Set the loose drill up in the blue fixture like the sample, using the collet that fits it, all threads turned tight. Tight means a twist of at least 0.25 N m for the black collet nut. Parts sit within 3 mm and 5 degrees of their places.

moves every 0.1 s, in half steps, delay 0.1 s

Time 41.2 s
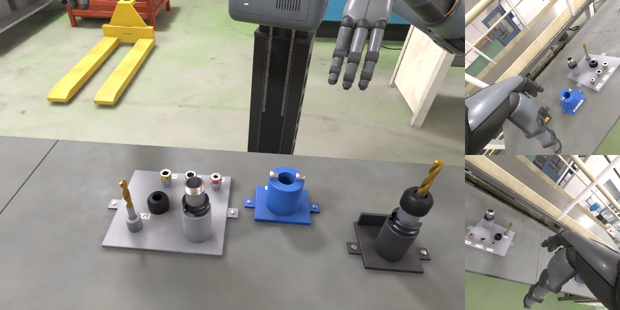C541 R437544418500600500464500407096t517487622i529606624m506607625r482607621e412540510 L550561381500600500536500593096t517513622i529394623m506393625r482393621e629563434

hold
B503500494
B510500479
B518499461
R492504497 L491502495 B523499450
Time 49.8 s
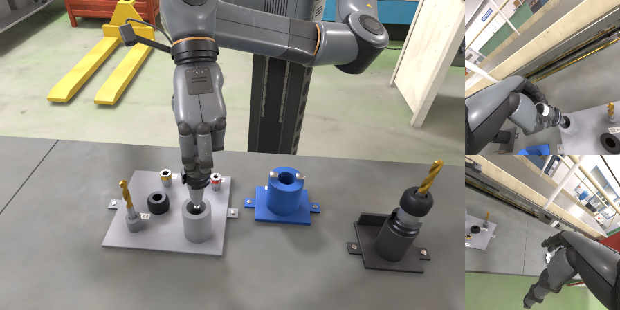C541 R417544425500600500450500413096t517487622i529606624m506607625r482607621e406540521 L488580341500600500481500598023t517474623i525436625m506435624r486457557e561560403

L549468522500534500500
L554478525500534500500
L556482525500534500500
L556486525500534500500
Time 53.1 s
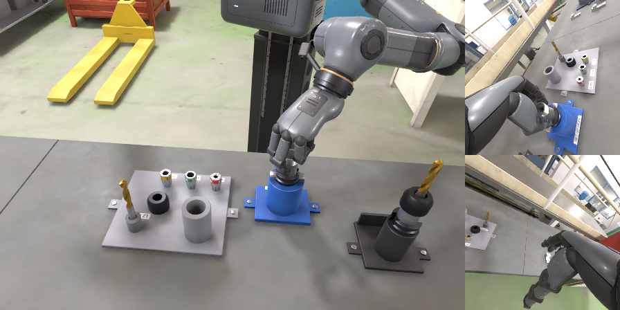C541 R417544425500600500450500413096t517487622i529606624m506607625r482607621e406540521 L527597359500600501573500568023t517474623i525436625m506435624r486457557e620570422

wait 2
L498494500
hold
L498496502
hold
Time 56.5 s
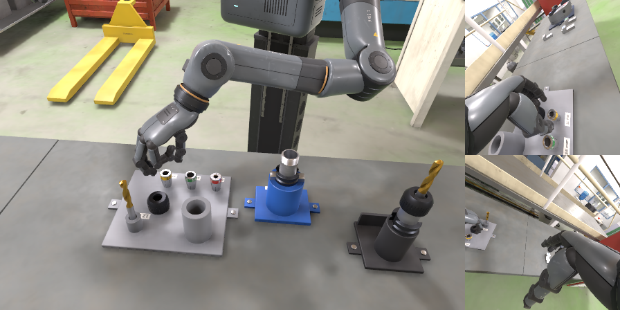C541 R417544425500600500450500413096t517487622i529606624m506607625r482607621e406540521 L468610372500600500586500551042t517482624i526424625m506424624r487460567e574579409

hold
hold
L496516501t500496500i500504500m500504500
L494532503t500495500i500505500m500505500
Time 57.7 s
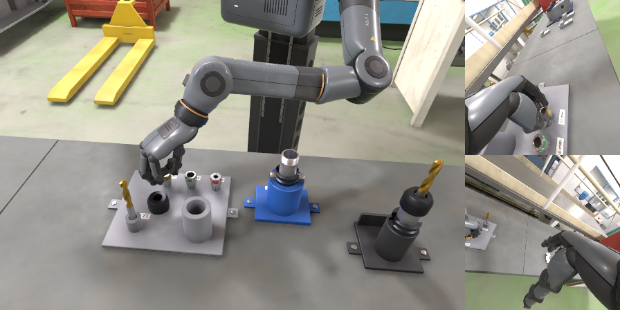C541 R417544425500600500450500413096t517487622i529606624m506607625r482607621e406540521 L467618372500600500586500551019t516472624i525437625m506437625r487460567e573582411

Lt500500499m500505500
Lt501494499i500504499m500501500
Lt501488497i499507498m500502498r500500497
Lt501487497
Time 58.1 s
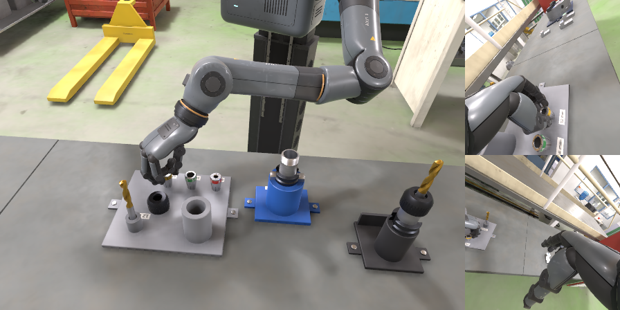C541 R417544425500600500450500413096t517487622i529606624m506607625r482607621e406540521 L467618372500600500586500551017t516472624i525438625m506439625r487460566e574582411

Lm500503498r500500497
Lt502489498m500504498r500500497
L500496500i499507498r500500497
L500488500r500500497
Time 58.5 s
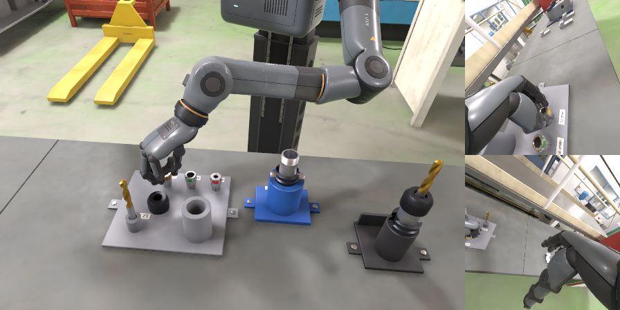C541 R417544425500600500450500413096t517487622i529606624m506607625r482607621e406540521 L467618372500600500586500551016t516471624i525438625m506439624r487459562e574582411

L502474500t502488497r500500497
L510452499500498500500
L526432497r500499497e520472485
L551426489500496500500t502487496i499508497m500505498e543470486
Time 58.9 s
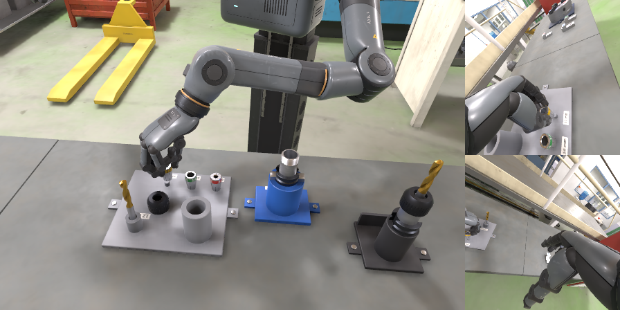C541 R417544425500600500450500413096t517487622i529606624m506607625r482607621e406540521 L470609371500600500585500552016t516471624i525438625m506439624r487459559e576579409

L575432484500496500500t502486496i499509497e559474490
L588438482500496500500r500499499
L592442482500496500500
L596446479502496498500r500499499
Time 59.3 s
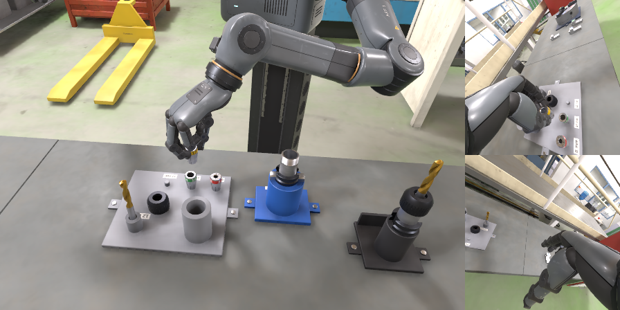C541 R417544425500600500450500413096t517487622i529606624m506607625r482607621e406540521 L485597368499600499584501555016t516470623i525438625m506439624r487458557e586575408

L598448479502496498500
L598452479500496500500
L600456479500496500500
L604462478
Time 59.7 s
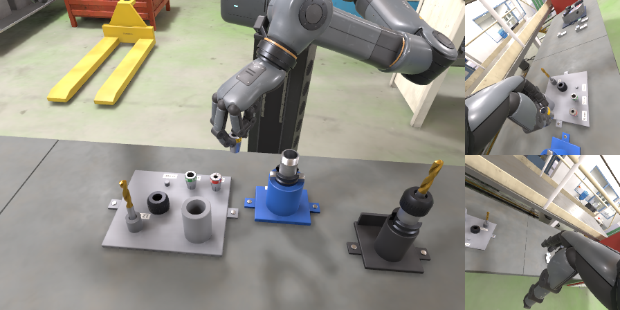C541 R417544425500600500450500413096t517487622i529606624m506607625r482607621e406540521 L506586364499600499582501557016t516470623i525438625m506439624r486457556e602570411

L600470479502496498500
L583488483
L559504488500498500500
L531508492500498500500
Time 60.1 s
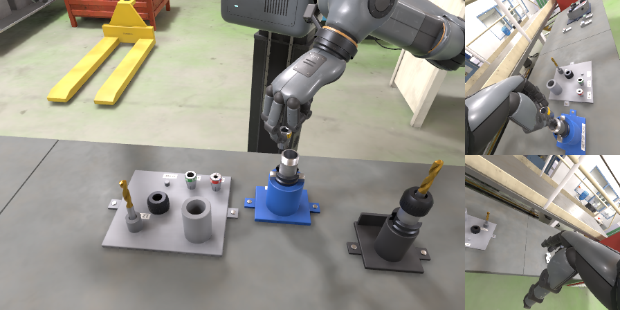C541 R418544425500600499450500413096t517487622i529606624m506607625r482607621e406540521 L525581360500600500581500559016t516470623i525438625m506439624r486457556e616565417

L510504497
hold
hold
hold
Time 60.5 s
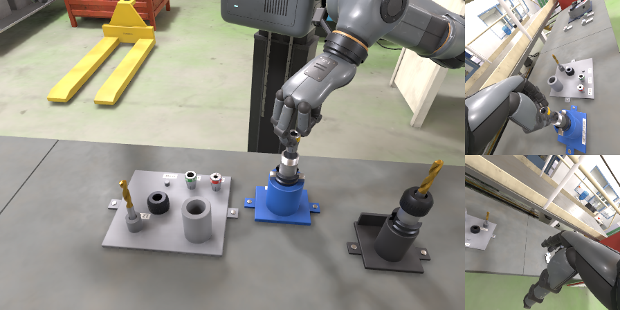C541 R417544425500600500450500413096t517487622i529606624m506607625r482607621e406540521 L527582359500600500580500560016t516470623i525438625m506439624r486457556e619565419

hold
L502512500
L502524500
L500528500
L498524500
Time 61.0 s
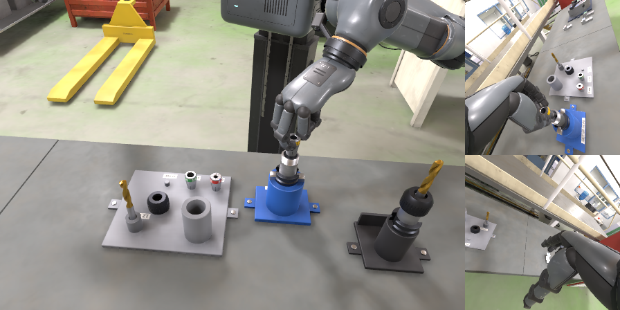C541 R417544425500600500450500413096t517487622i529606624m506607625r482607621e406540521 L528585359500600500580500560016t516470623i525438625m506439624r486457556e619566420

L500526500
L500526500
L500516500
hold
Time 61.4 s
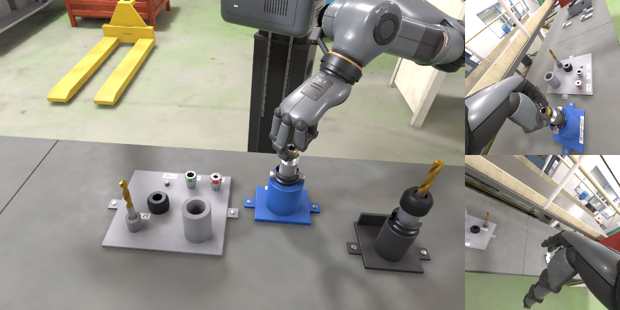C541 R417544425500600500450500413096t517487622i529606624m506607625r482607621e406540521 L528590359500600500580500560016t516471624i525438625m506439624r486457556e619568421

hold
Lt502489498i499507498m500504499
L500498500t501496500i500502500m500501500
L494480499t500501500i500499500m500499500
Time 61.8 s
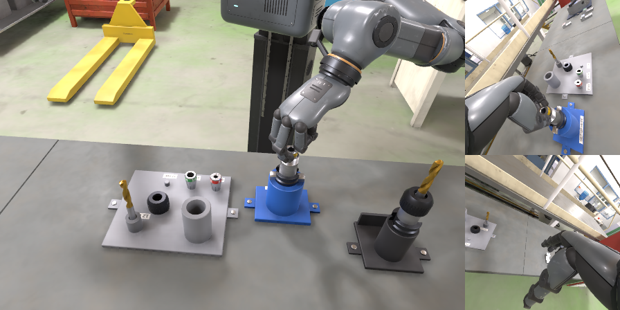C541 R417544425500600499450500413096t517487622i529606624m506607625r482607621e406540521 L528591359500600500580501560016t516471624i525438625m506439624r486457556e619568421

L481460496500502500500i500499500m500498500
L448462491500504500500t500501499i500498499
L417478485500504500500t500502500i500497500m500497500r500500501
L400494479500504500500t500505500i501492500m500493500r500501503
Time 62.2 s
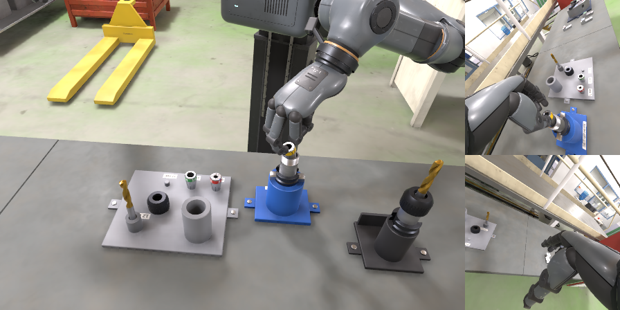C541 R418544425500600500450500413096t517487622i529606624m506607625r482607621e406540521 L523585358500600500581500559020t516473624i525437625m506438624r486457556e615566417

L396502477500504500500t502500499i501492500m500492500r500502506
L398506477500504500500t501501499m500493500r500502506
L401504481498506502500r500501506
L401504483498506502500r500500504
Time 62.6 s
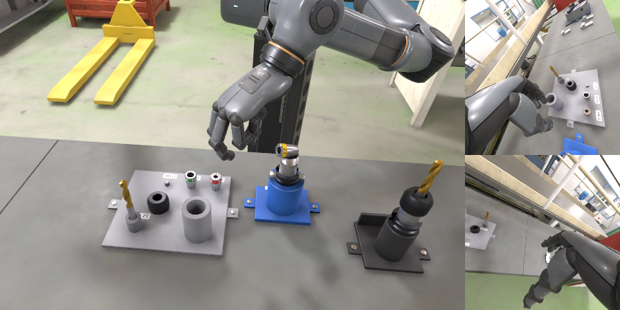C541 R417544425500600500450500413096t517487622i529606624m506607625r482607621e406540521 L501585353501600501583499556034t517479624i526428625m506430624r487459562e595567407

L401506481498504500500r500500503
L400510479498504500500
L398512479498504502500
L401514481498504502500
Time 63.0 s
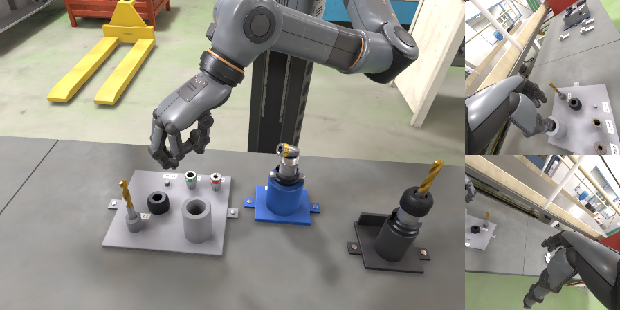C541 R418544425500600500450500413096t517487622i529606624m506607625r482607621e406540521 L480586349501600500585499553035t517479623i526428625m506428624r487460566e575565403

L407516482500504502500
L424520486498504502500
L444522489498502500500
L471516494
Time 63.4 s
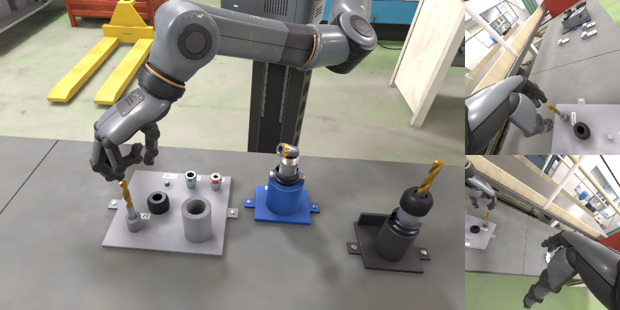C541 R417544425500600500450500413096t517487622i529606624m506607625r482607621e406540521 L459590345501600500587499550035t517479623i526428625m506428624r487460566e551559405

hold
hold
hold
L502516498500500502500t500498500i500503500m500502500
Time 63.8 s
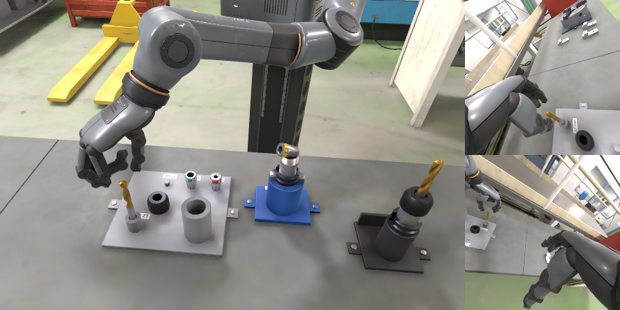C541 R417544425500600500450500413096t517487622i529606624m506607625r482607621e406540521 L456591344501600500587499550035t517479623i526428625m506428624r487460566e550559406

L503532494t500496500i500505500m500504500
L503538496
L502536498t500497500i500505500m500504500
L500536500t500497500i500505500m500504500
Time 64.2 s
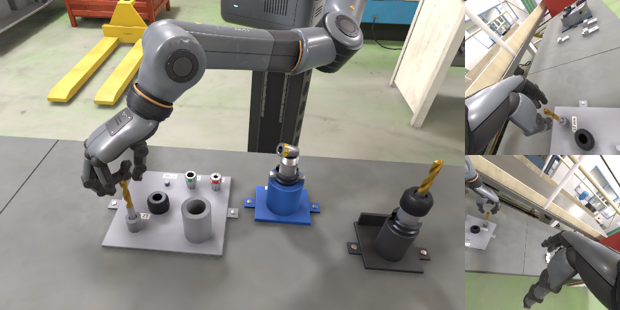C541 R417544425500600500450500413096t517487622i529606624m506607625r482607621e406540521 L457596344500600500587500550028t517476623i525432625m506431624r487460566e551562406

L500534500i500505500m500504500
L500534500t500497500i500505500m500504500
L500532500t500497500i500505500m500504500
L500518500t500497501i499505500m500504501
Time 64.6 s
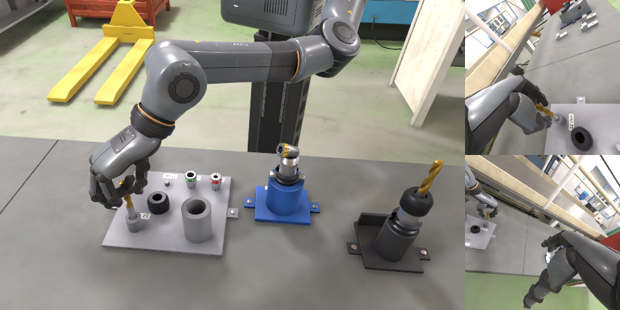C541 R417544425500600500450500413096t517487622i529606624m506607625r482607621e406540521 L457604344500600500587500550020t517473623i525438625m506436624r487460566e550565407

Lt500497501i499506500m500504501
Lt500496500i499506500m500505500
L500500502t500494500i499506500m500506500
Lt500493500i500502500m500506500
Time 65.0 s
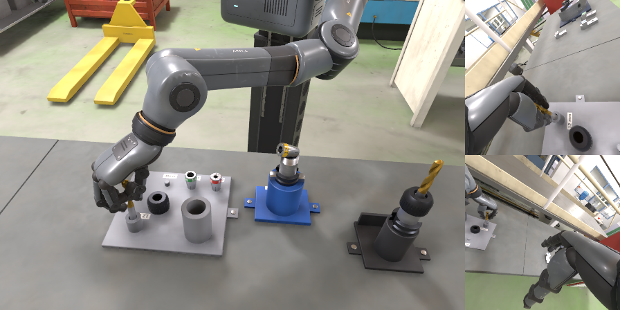C541 R417544425500600500450500413096t517487622i529606624m506607625r482607621e406540521 L457606343500600500587500550010t517469624i524444625m506441625r487460566e550566407

Lt500499500i500501499m500506500
Lt501495498i500506498m500501499
Lt502489496i499510497m500502497r500500498
Lt502487496m500502497r500500497
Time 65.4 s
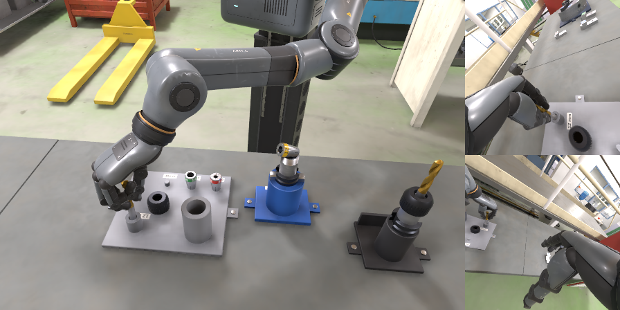C541 R417544425500600500450500413096t517487622i529606624m506607625r482607621e406540521 L457606344500600500587500550005t516467624i524445625m506447625r487460566e550566408

hold
Lr500500497
Lr500500497
L502498500
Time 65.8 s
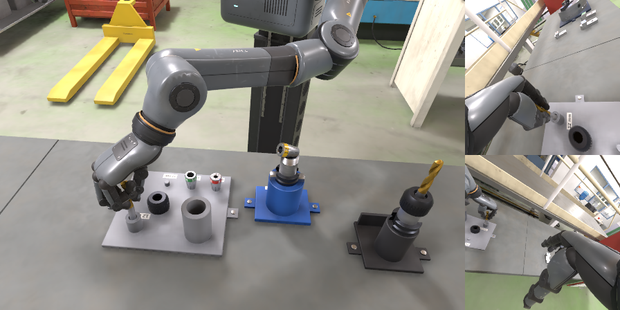C541 R417544425500600500450500413096t517487622i529606624m506607625r482607621e406540521 L457606344500600500587500550003t516466624i524446626m506447623r487460562e550566408

L502488500r500500497
L500476500
L500458500
L504442501500498500500m500502500r500499498e507476491
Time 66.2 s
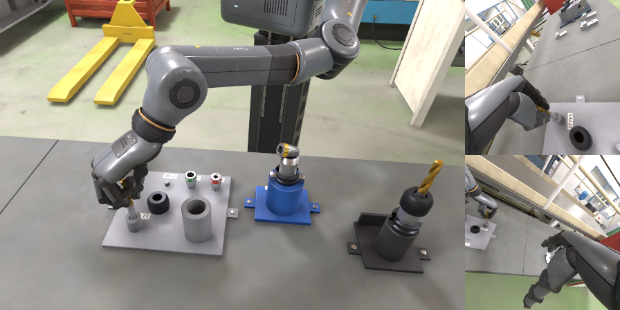C541 R417544425500600500450500413096t517487622i529606624m506607625r482607621e406540521 L457604344500600500587500550003t516466624i524446626m506447623r487460559e550565407

L523428505500496500500t502487496i499510496m500502499e530476484
L546428510t502486496i499511496m500503499
L567436516500496500500t503484495i499511495m500504498r500499499
L581444518500496500500
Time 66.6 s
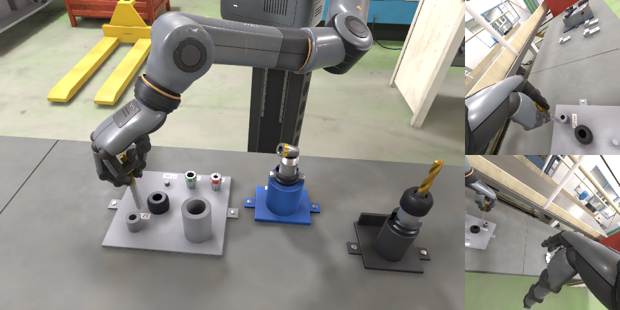C541 R417544425500600500450500413096t517487622i529606624m506607625r482607621e406540521 L461590345500600500586500551003t516465623i524446625m506447624r487459558e556561404

L589452519t503485495r500499499
L591458520502498500500i499512496
L591462520502496500500
L591464520500496498500
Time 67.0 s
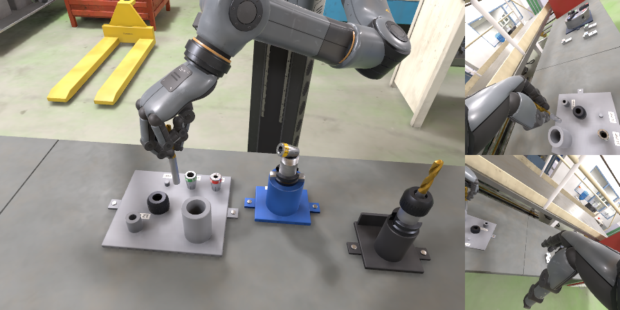C541 R417544425500600500450500413096t517487622i529606624m506607625r482607621e406540521 L480580349499600500584501554002t516465623i524446625m506447624r486457556e574563402

L596468522500496498500
L596470522502496500500
L596472522502496500500
L596474522
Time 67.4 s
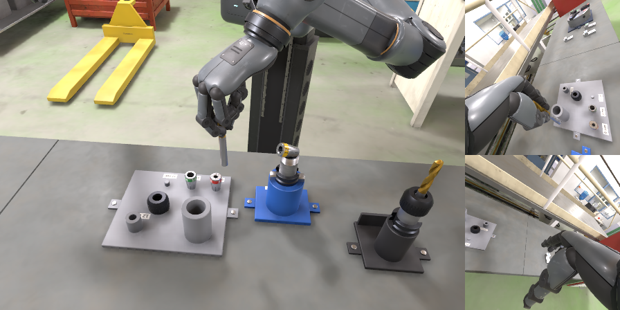C541 R417544425500600500450500413096t517487622i529606624m506607625r482607621e406540521 L499573353499600499583501556002t516465623i524446626m506447624r486457556e592563405

L596478522502498498500e585482531
L593482520502496498500e579486536
L579492516e565494536
L556502513502498500500e548496530
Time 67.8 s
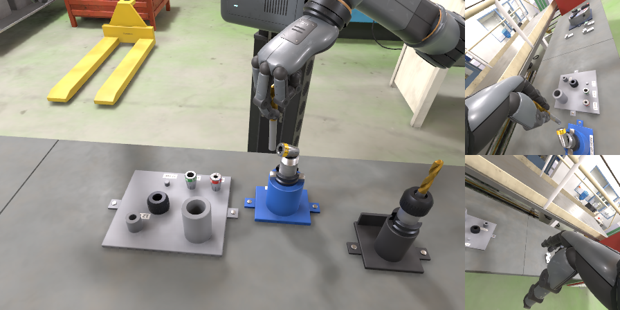C541 R417544425500600500450500413096t517487622i529606624m506607625r482607621e406540521 L520568358500600499581501559002t516465623i524446626m506447624r486457556e610560412

L531504506e526498517
Lt504484495i499512495m500503499
hold
hold
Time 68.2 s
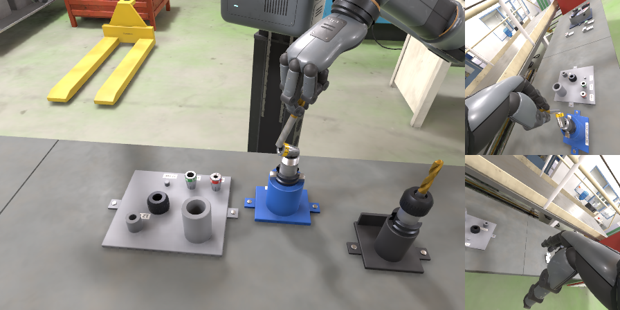C541 R417544425500600500450500413096t517487622i529606624m506607625r482607621e406540521 L527568360499600500581501559003t517465624i524446626m506446624r486457556e616560416

hold
L490496499
L477496495
L464498491
